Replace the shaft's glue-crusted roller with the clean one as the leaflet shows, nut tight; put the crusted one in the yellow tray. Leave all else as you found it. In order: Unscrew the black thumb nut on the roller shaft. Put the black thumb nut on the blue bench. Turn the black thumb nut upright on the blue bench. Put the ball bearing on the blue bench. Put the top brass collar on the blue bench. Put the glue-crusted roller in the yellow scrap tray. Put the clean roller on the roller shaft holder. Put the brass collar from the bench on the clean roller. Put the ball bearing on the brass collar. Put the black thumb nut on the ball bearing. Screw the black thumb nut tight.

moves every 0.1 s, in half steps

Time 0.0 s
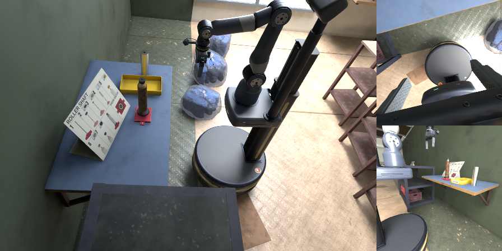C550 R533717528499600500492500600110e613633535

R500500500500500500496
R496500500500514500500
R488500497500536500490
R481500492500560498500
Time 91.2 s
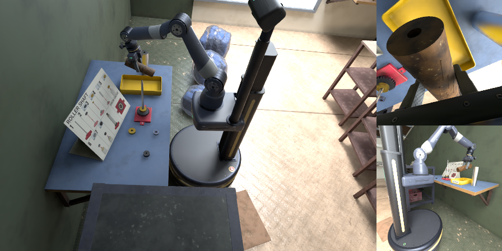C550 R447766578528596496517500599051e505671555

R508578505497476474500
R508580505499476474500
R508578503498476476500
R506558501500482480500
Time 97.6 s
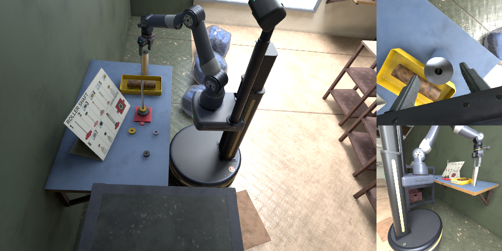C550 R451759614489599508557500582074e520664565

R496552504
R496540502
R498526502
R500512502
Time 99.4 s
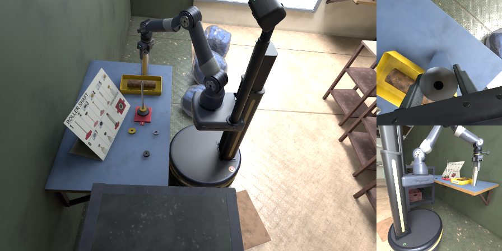C550 R450767614489599508557500582052e516667567

R502464498
R501428490502498502500
R502398476502496502500
R504390458502494502500
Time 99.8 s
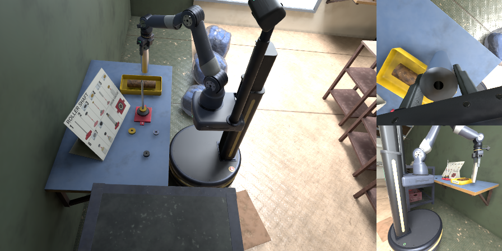C550 R451755612489599508556500583052e521663563

R507400444500490502500
R508408435500488502500
R509410433500488500500
R509412433500488500500
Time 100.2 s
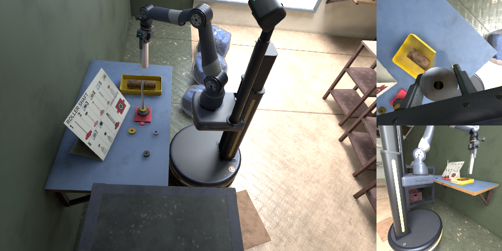C550 R452736598489599507549500587052e530656554

R509412433500488502500
R509412429500486502500
R509414427500484502500
R510418423502482502500
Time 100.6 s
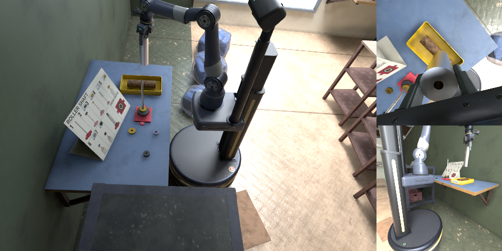C550 R454720585488599505541500591052e538652546

R510424421502482500500
R510426417500482500500
R510430415500480502500
R511438409500478502500
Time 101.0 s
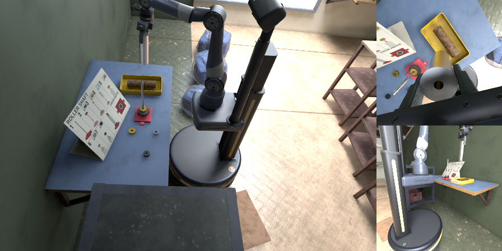C550 R456704565487599504527499596052e544650540

R511444405500476500500
R512452403500474500500
R512460401500472502500
R514470401498472502500
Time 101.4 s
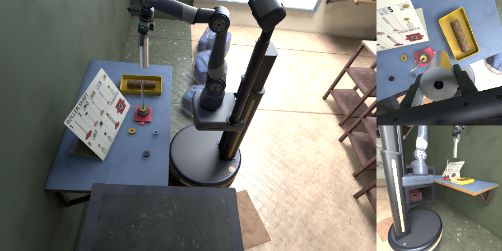C550 R458694543487599502507499600052e549649536

R513478407498474500500
R511486427500480500500
R506492454500486502500
R502494480
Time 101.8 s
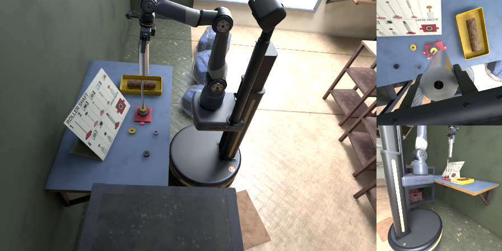C550 R460693527486599499492500600052e551649534

hold
hold
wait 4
R502494502
hold
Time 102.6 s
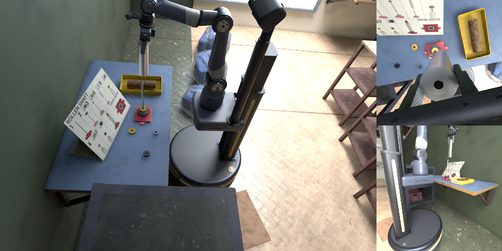C550 R460693527486599499491500600052e551649534

hold
hold
R501492488500500500500
R501490472
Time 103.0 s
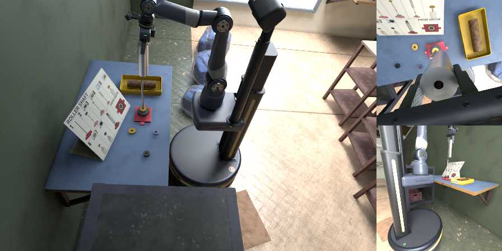C550 R459693525486599499491500600051e550649534

R498490458500500498500
R498492456
R497504468
R501514486
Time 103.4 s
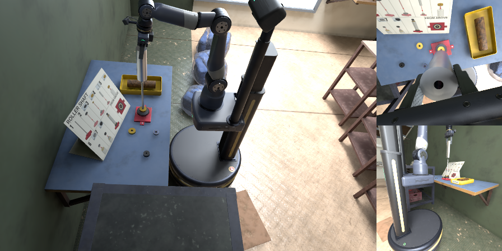C550 R459694517487599499492500600052e548649532

R502522498
R502522500
R502518502
R504514502
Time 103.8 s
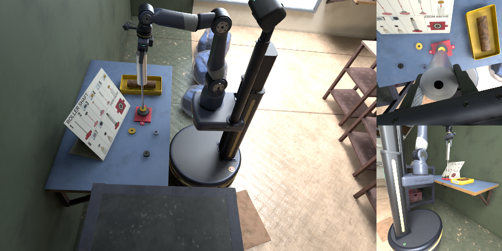C550 R458700516487599499492500600051e549649533

R504506502
hold
hold
hold
R502508502
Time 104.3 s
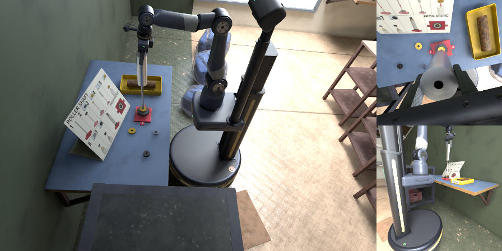C550 R459701516487599499491500600051e549649533

R502528502
R504554502
R504574500
R502582500
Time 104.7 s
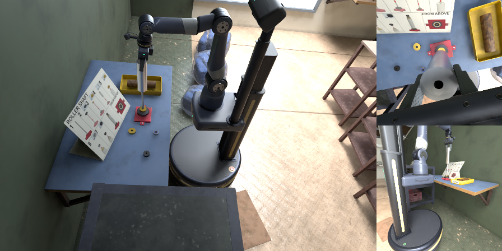C550 R459714516487599499491500600051e549649533

R502586502
R504588502
R504584502
R502584502
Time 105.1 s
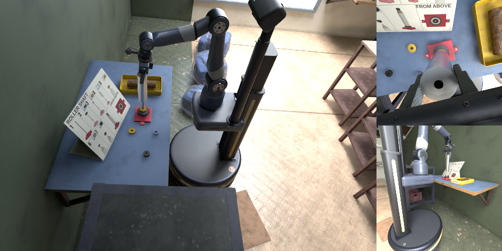C550 R458732516487599499491500600051e545650532

R502578502
R504556500
R504532502
R502518502
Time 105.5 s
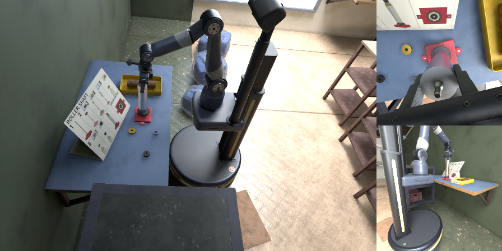C550 R458750517487599499491500600051e539651531

R502508502
R502502500
R502502500500500500518
hold
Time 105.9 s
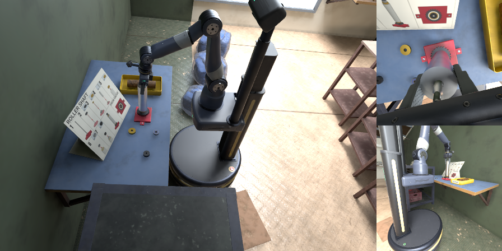C550 R458752517487599499491500600053e538652530

hold
R502502502
hold
hold
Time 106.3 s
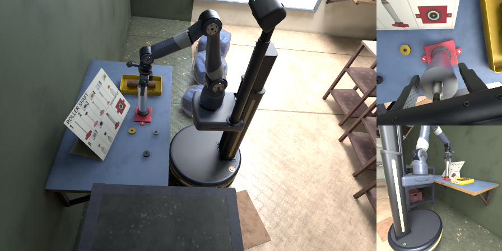C550 R458752517487599499491500600069e537652530

hold
R502484500
R502466500
R502446500
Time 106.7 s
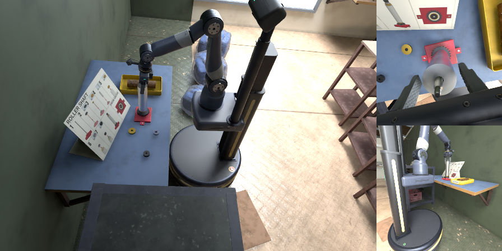C550 R458748516487599499491500600069e539651531

R500436502
R500430502
R500434498
R494446479500494498500
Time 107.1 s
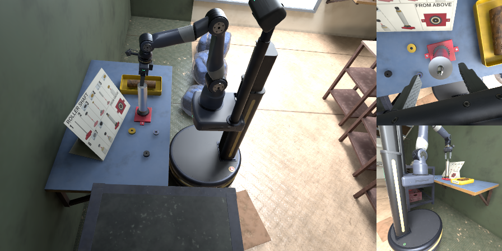C550 R458733516487599499491500600069e545650532

R484460458500488496500
R474484433500482496500
R468506415500476496500
R467526408501476494500
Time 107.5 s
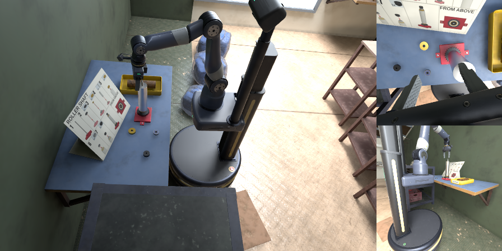C550 R452731500491600498476499597069e537652528

R469544411501478494500
R473564425501480494500
R480580442500484496500
R488592463500490496500
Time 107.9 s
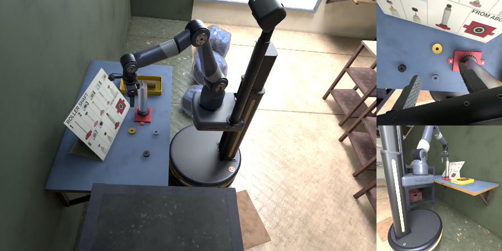C550 R447746485496600499463500593069e523658518

R494600479500494498500
R499602492500496498500
R502606498500496498492
R502606502500498498500
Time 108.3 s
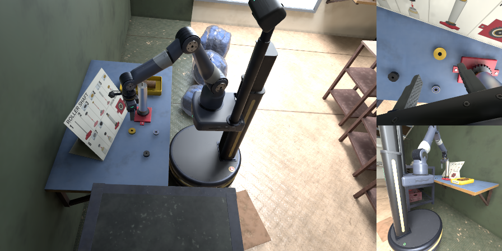C550 R446767482498600499460500592066e514665513

R502602504500498498500
R502600504500498498500
R502594502500498498500
R502568502
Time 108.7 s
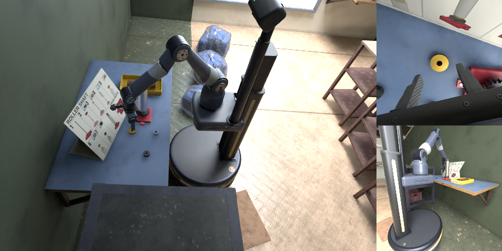C550 R446791483500600500459500591061e504675509

R504542502
R502518502
R502504500
hold
hold
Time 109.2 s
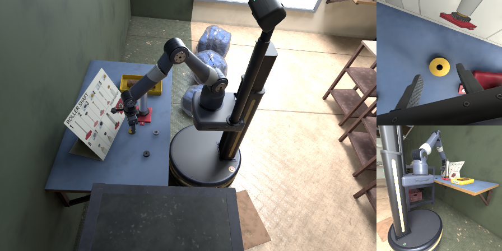C550 R446795483500600500459500591061e501677507

hold
hold
R502508502
R502520502500500500496
R500530502
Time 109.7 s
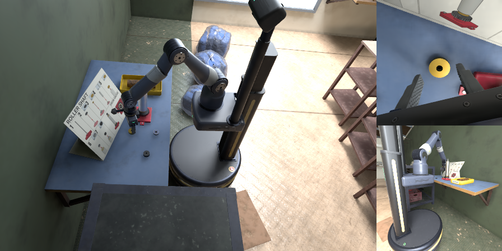C550 R446798483500600500459500591061e500678507

R500532502500500500493
R502528502
R502520502
R502512500
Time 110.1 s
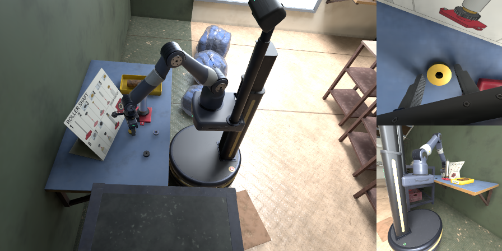C550 R446804483500600500459500591054e497682506

hold
hold
R502498502500500500460
R502498502500500500460
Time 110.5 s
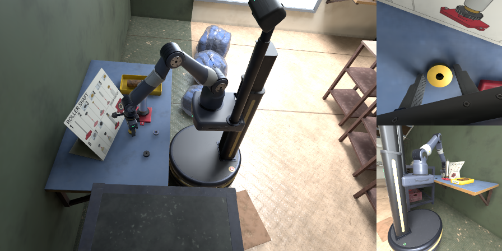C550 R446804483500600500459500591048e497682506

R502498502500500500460
R502498502500500500460
hold
hold
R500484502
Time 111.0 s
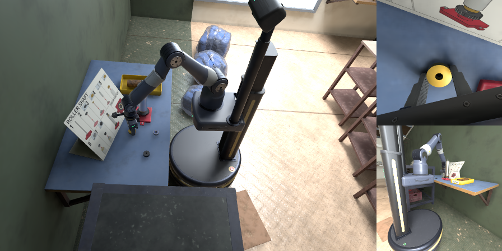C550 R446804483500600500459500591040e497682506

R500466502
R500438500
R502416500
R502400502
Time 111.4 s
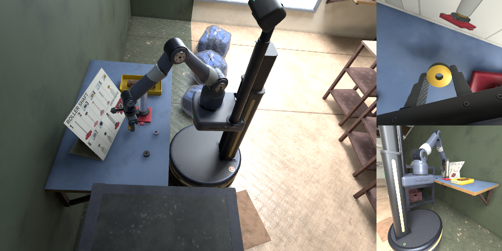C550 R446792483500600500459500591040e502676508

R502398504
R502398504
R503396506
R505398513500502500500
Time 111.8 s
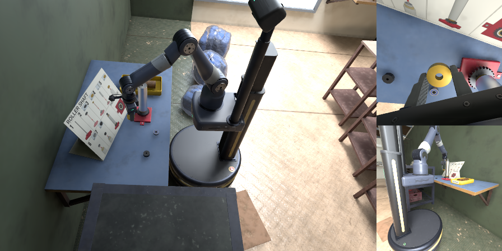C550 R446770483500600500459500591040e512667513

R506400519500504500500
R510402525500504500500
R513406531500504500500
R516410542500508500500
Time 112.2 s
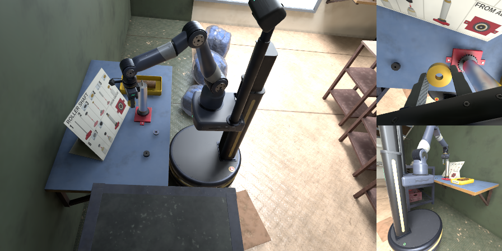C550 R448748489500600500462500592040e521659518

R519416550500510498500
R524428565500512500500
R529442577500516500500
R532460584500518500500
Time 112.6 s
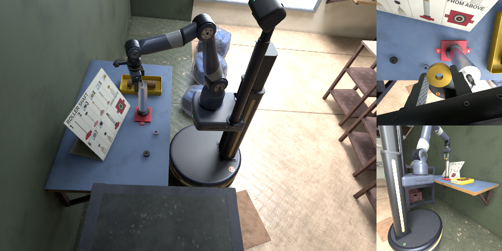C550 R452734500500600500469500595040e532654526

R530478579502518498500
R524492563502514500500
R516498542500510500500
R508500519
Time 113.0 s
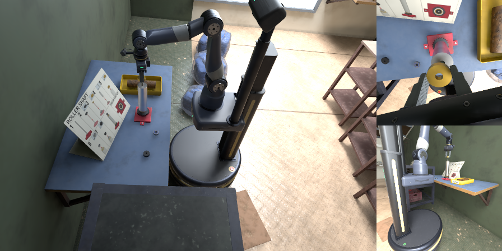C550 R459730516500600500481500598040e539651531

hold
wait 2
R500498502
hold
R500498502
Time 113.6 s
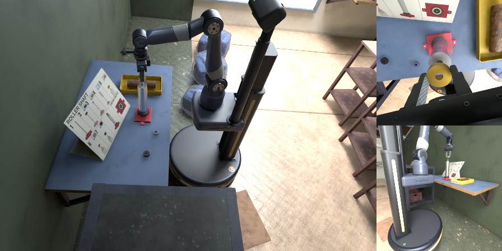C550 R459730516500600500482500598040e539651531

hold
hold
R502510502
R502520504
R502528504
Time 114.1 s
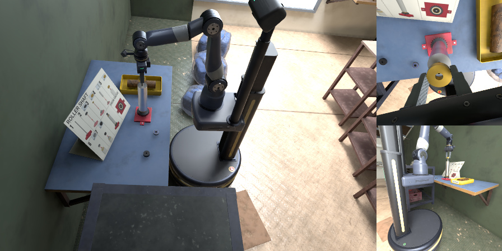C550 R459733517500600500482500598040e539651531

R502532502
R502536500
R502532500
R502526502
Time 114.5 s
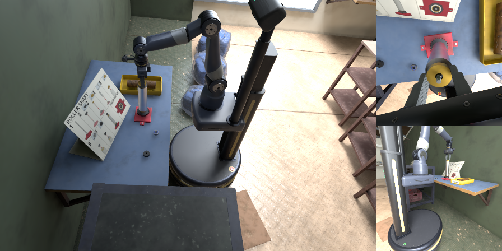C550 R459741517500600500482500598040e536652531

R502516502
R502508502
R502504500500500500515
hold
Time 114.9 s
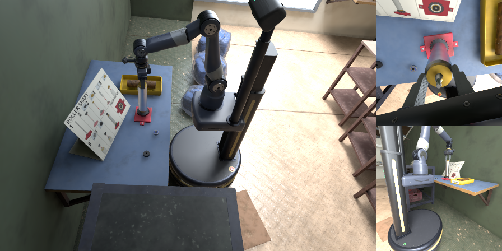C550 R459743517500600500482500598049e536652530

hold
R500498502
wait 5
R502500500
hold
hold
R502498500
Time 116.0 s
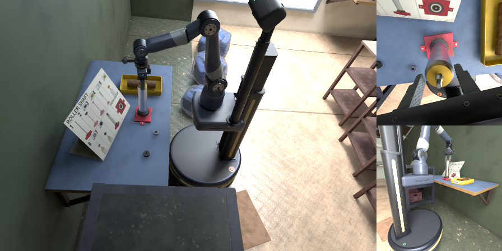C550 R459743517500600500482500598055e536652530

hold
R502496502
R502484502
R500470500
R502452500
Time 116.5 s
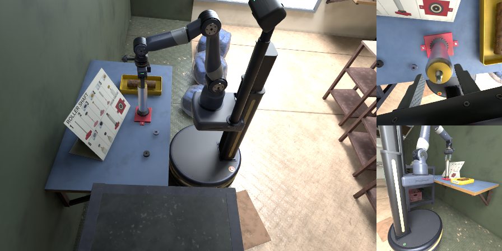C550 R459740517500600500482500598055e537652531

R504442496500498500500
R516454477500492500500
R531470455500486500500
R544494436500480500500
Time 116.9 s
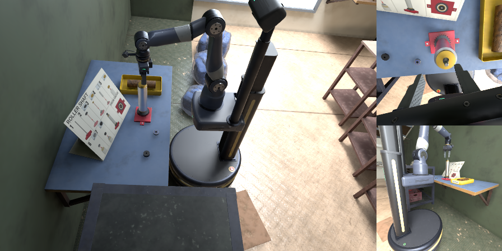C550 R462730511500600500476500597055e542651530

R552514425500476500500
R552536425500474500500
R549554430500476500500
R540570444498480500500
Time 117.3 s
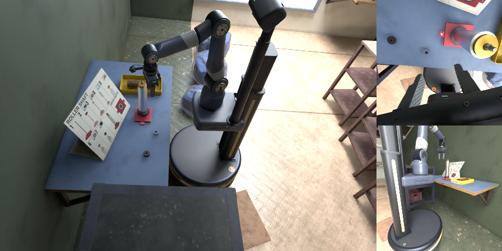C550 R473737495500600501459499591055e546650527

R533580453498482500500
R528590463498486498500
R521594472500490500500
R516598479500492500500
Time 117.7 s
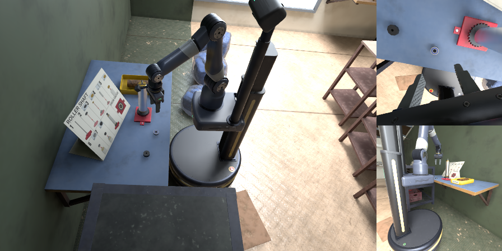C550 R479757486500600501449499586055e540652522

R513598485498494500497
R509598491498496500500
R507600495
R504596496
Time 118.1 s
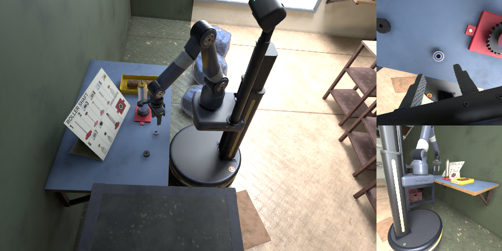C550 R481779483500600501446500584052e528658513

R502588498
R502568500500498502500
R502540502
R502518502
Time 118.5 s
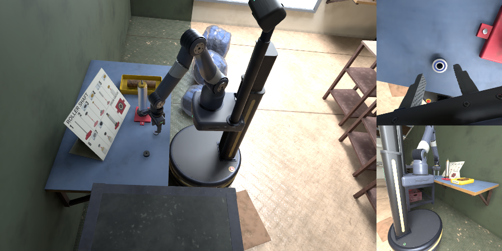C550 R481794483500600501445499584052e519664507

hold
hold
hold
hold
R500510502
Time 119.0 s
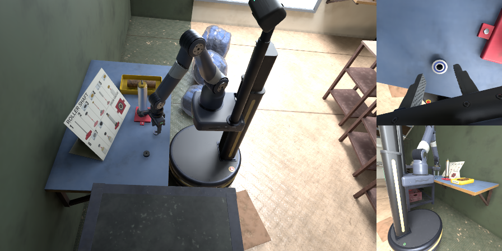C550 R481795483500600501445499584052e519664507

R500520502500500500496
R500530502
R500534502500500500493
R500530502
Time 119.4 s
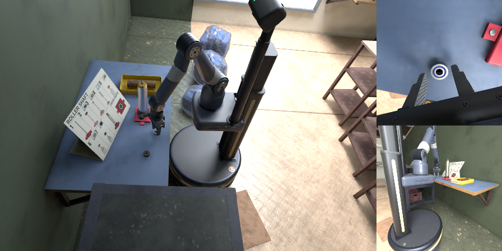C550 R481801483500600501445499584044e514668504

R502522502
R502512500
hold
hold
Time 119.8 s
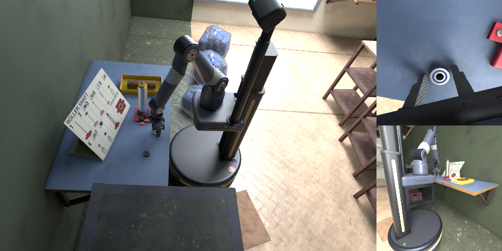C550 R481804483500600501445499584044e512670503

R500498502498500500460
R500498502498500500460
R500498502500500500460
hold
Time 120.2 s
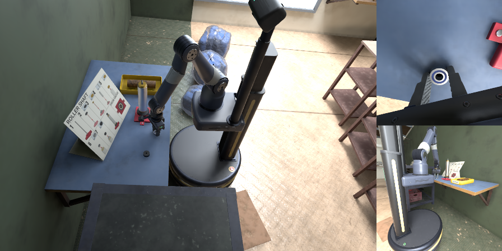C550 R481804483500600500445500584031e512670503

hold
hold
R502484502
R502466502
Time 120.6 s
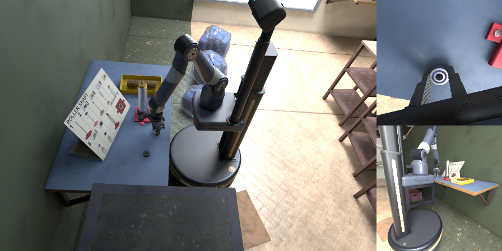C550 R481802483500600500445500584030e513669503

R502436500
R500412500
R500400502
R500398504
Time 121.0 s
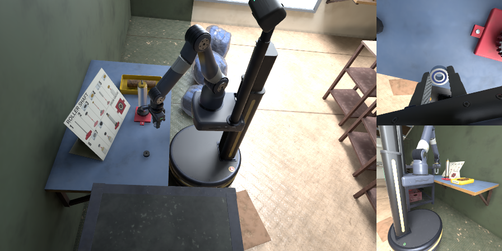C550 R481783483500600500445500584030e524660511

R497396506500502500500
R495398510500504498500
R490396515500506498500
R488398519500506500500
